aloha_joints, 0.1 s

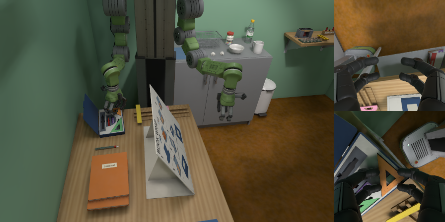R joints -2 -36 52 90 130 134 -18, 368 -189 877, 0 -1 -100, -87 50 0, 33, tips 19 -26 130, 18 24 130, -18 24 130, -18 -24 130. L joints 27 -13 64 58 126 141 -82, 451 388 942, 0 -1 -100, 100 0 0, 42, tips 18 29 131, 18 -29 131, -18 -29 131, -18 29 130. Torso joints 782. Base. Camera 1378 120 1703, -78 -2 -63, -4 100 2
[0.479, -0.224, 1.113, 1.021, 2.196, 2.459, -1.431, 0.33, 0.018, 0.029, 0.131, 0.018, -0.029, 0.131, -0.018, -0.029, 0.131, -0.018, 0.029, 0.130, -0.032, -0.625, 0.908, 1.563, 2.273, 2.334, -0.313, 0.26, 0.019, -0.026, 0.130, 0.018, 0.024, 0.130, -0.018, 0.024, 0.130, -0.018, -0.024, 0.130, 0.782, 0.000, 0.000, 0.000]

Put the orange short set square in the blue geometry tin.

[0.479, -0.224, 1.113, 1.021, 2.196, 2.459, -1.431, 0.34, 0.018, 0.029, 0.131, 0.018, -0.029, 0.131, -0.018, -0.029, 0.131, -0.018, 0.029, 0.131, -0.032, -0.626, 0.908, 1.563, 2.273, 2.334, -0.312, 0.28, 0.019, -0.027, 0.130, 0.018, 0.025, 0.130, -0.018, 0.025, 0.130, -0.018, -0.026, 0.130, 0.782, 0.000, 0.000, 0.000]
